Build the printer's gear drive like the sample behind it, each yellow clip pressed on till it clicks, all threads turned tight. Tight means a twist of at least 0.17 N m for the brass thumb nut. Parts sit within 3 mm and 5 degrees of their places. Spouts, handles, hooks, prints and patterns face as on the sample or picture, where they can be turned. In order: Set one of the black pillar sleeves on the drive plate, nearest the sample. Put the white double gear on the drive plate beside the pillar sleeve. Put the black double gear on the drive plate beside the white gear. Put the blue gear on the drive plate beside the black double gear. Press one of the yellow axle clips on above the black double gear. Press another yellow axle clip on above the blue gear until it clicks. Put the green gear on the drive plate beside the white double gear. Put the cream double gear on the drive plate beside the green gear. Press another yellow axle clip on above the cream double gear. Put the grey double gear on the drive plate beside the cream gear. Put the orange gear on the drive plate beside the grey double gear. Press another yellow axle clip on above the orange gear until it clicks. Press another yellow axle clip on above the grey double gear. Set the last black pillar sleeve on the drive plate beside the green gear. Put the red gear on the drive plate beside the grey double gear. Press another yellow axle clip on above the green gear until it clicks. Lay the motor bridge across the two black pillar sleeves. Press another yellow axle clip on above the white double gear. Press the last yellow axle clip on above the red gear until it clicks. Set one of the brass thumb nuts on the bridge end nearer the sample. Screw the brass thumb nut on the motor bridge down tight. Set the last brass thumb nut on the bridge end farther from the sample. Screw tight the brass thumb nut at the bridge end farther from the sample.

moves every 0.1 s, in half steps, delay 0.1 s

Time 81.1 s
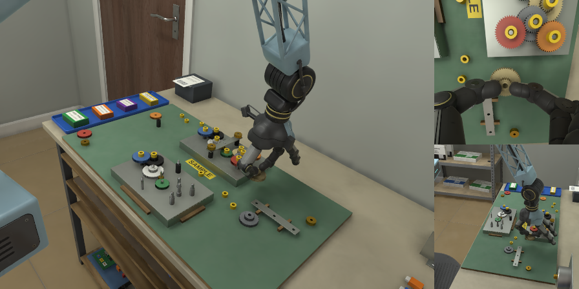C533 R534627420494599509577499563011t500480658i530618662m500514660r470619661e490462370

R397478482
R397480482
R396484480
R396486480
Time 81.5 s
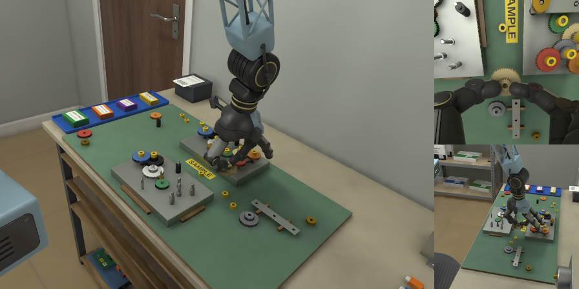C533 R513621417494599509577499563011t500480658i530618662m500514660r470619661e479451369

R401492481
R410498483
R428512485
R447522489
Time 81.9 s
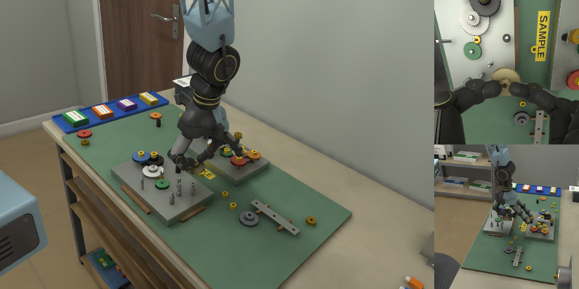C533 R492620413494599509577499563010t500480658i530618662m500513659r470619661e470445369

R472526494
R490524499
R500516500
R500508500
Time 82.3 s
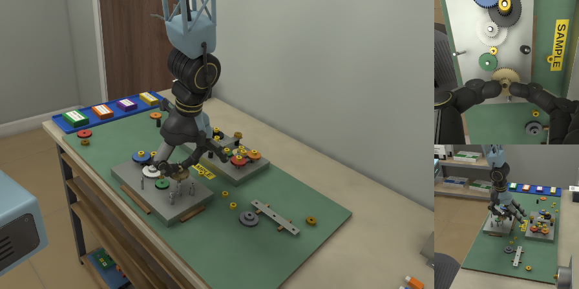C533 R485624411493599509577500563010t500480658i530618662m500513659r470619661e470447372

hold
hold
hold
R502502499
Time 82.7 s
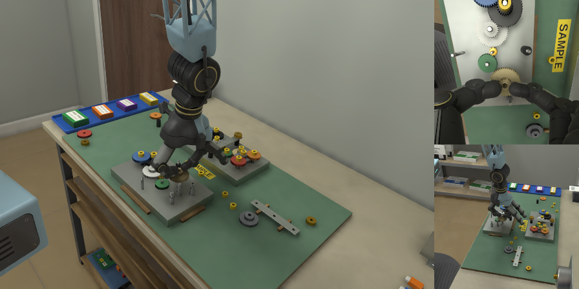C533 R485625411493599509577500563010t500480658i530618662m500513659r470619661e471447372

R500504500
R500506500
R500508500
R500510500
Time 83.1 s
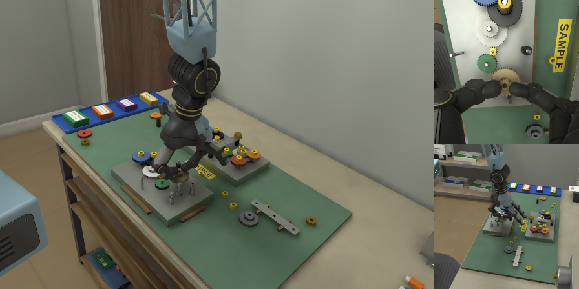C533 R485626411493599509577500563010t500480658i530618662m500513659r470619661e471448372

R500510500
R500510500
R499510498
R499510498
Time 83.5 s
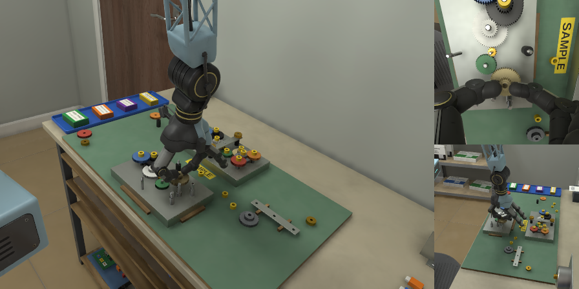C533 R485628411493599509577500563010t500481658i530618662m500513659r470619661e473449374

R500510500
R500510500
R499512498
R499510498
